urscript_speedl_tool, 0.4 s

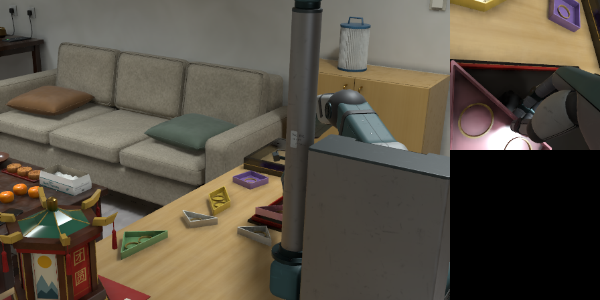R 216 786 1746, 9 91 -40, -19 41 89, 0, tips 15 39 124, 22 53 125, 4 54 125. Base. Camera 834, 0 33 94, 100 -1 0

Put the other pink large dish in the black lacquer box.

speedl(in_tool([-0.003, 0.010, 0.021, 0.00, 0.00, 0.00]), a=5)
rq_move(254)
set_thumb([0.000, 0.000, 0.000])
set_index([0.000, 0.000, 0.000])
set_middle([0.000, 0.000, 0.000])
set_base([0.000, 0.000, 0.000])
